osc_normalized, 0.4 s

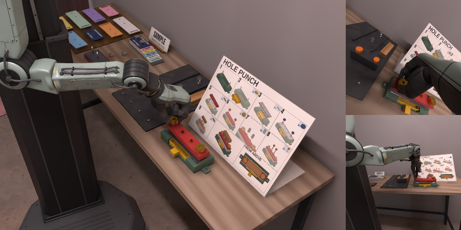R 185 385 81, 1 2 -100, -9 100 2, 18, tips 19 37 149, 31 72 150, 8 77 150, -14 51 67. Base. Camera 1073 6 921, -70 30 -65, 39 92 0

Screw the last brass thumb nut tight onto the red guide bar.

[-0.024, 0.053, 0.003, -0.012, 0.006, 0.034, 0.65, -0.006, -0.125, 0.035, 0.007, 0.056, 0.018, 0.006, 0.065, 0.023, 0.000, 0.000, 0.000, 0.000, 0.000, 0.000]
